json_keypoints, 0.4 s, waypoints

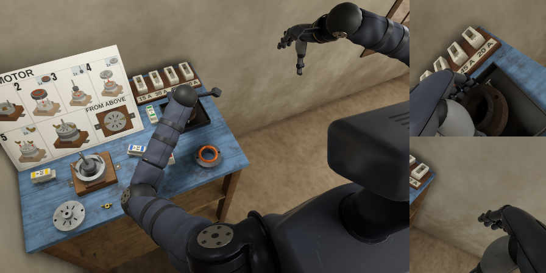R 543 -179 272, 0 0 -100, 100 0 0, 96, tips 15 -12 123, 21 106 124, 4 106 125, -13 107 122, -28 104 102. L 623 137 36, 0 0 -100, -100 7 0, 81, tips 15 0 125, 22 -96 126, 4 -96 126, -13 -93 121, -28 -92 108. Base. Camera 16 292 844, 50 -20 -84, -32 -95 3
{"right": {"points": [543.6, -179.1, 391.5, 485.4, -179.1, 271.6, 601.4, -179.2, 271.4], "thumb": [14.9, -12.1, 123.1], "index": [21.1, 105.6, 124.2], "middle": [3.9, 106.3, 125.3], "ring": [-12.5, 106.7, 121.6], "little": [-28.2, 104.4, 102.2]}, "left": {"points": [623.8, 137.0, 156.3, 572.7, 140.4, 36.5, 673.7, 133.1, 36.0], "thumb": [15.3, 0.0, 124.8], "index": [21.7, -96.2, 125.8], "middle": [4.0, -96.3, 125.7], "ring": [-12.7, -93.0, 121.5], "little": [-27.7, -92.2, 108.1]}, "base": [0.0, 0.0, 0.000]}

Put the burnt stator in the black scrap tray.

{"right": {"points": [542.6, -179.3, 392.0, 484.5, -179.3, 272.0, 600.5, -179.3, 271.9]}, "left": {"points": [622.8, 137.3, 150.0, 579.5, 140.1, 30.0, 665.8, 133.9, 29.9], "thumb": [16.1, -18.1, 125.8], "index": [20.5, -85.3, 126.7], "middle": [3.9, -90.5, 125.6], "ring": [-12.6, -90.4, 121.4], "little": [-28.1, -93.7, 107.5]}}
